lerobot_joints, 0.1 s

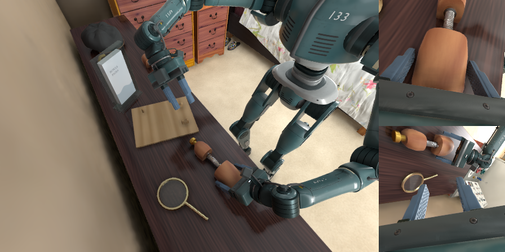R joints 99 27 -100 63 -39 68 166, 578 -48 1108, -5 71 -70, -63 52 58, 47. L joints 36 32 -31 74 -90 74 -72, 538 156 891, 12 -77 -62, -99 -14 -1, 86. Torso joints 441. Camera 762 301 1520, -29 -51 -81, -83 55 -5
{"right_j1.pos": 98.9, "right_j2.pos": 26.8, "right_j3.pos": -99.6, "right_j4.pos": 62.5, "right_j5.pos": -39.0, "right_j6.pos": 67.8, "right_j7.pos": 165.8, "right_grip.pos": 42, "left_j1.pos": 35.9, "left_j2.pos": 32.1, "left_j3.pos": -30.6, "left_j4.pos": 74.1, "left_j5.pos": -89.9, "left_j6.pos": 74.4, "left_j7.pos": -71.5, "left_grip.pos": 78, "t1.pos": 441.2}

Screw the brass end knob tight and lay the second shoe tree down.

{"right_j1.pos": 98.9, "right_j2.pos": 26.8, "right_j3.pos": -99.6, "right_j4.pos": 62.6, "right_j5.pos": -39.0, "right_j6.pos": 67.8, "right_j7.pos": 165.8, "right_grip.pos": 42, "left_j1.pos": 35.7, "left_j2.pos": 32.3, "left_j3.pos": -30.5, "left_j4.pos": 74.2, "left_j5.pos": -89.8, "left_j6.pos": 74.5, "left_j7.pos": -71.6, "left_grip.pos": 78, "t1.pos": 441.2}
